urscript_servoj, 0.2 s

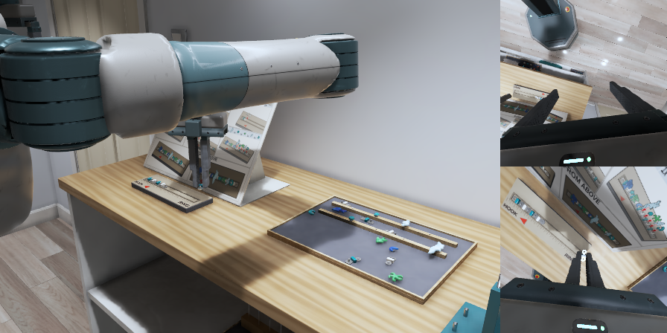R joints 89 36 -96 109 -93 84 64, 569 -152 66, 0 0 -100, 17 -99 0, 12. L joints 114 54 -90 115 -69 101 -116, 503 286 302, 0 0 -100, 0 100 0, 128. Torso joints 706. Base. Camera -302 -592 456, 88 32 -34, 34 -94 -1
servoj([1.5619, 0.6210, -1.6819, 1.8953, -1.6157, 1.4666, 1.1085]) # right
rq_move(232) # right
servoj([1.9975, 0.9381, -1.5774, 2.0130, -1.1963, 1.7642, -2.0310]) # left
rq_move(0) # left
set_torso([0.706])
set_base([0.000, 0.000, 0.0000])

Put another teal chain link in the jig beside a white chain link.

servoj([1.5695, 0.4843, -1.6833, 1.7920, -1.6048, 1.4597, 0.7836]) # right
rq_move(255) # right
servoj([2.0039, 0.9365, -1.5740, 2.0074, -1.1891, 1.7704, -2.0326]) # left
set_torso([0.702])
set_base([0.000, 0.000, -0.0001])
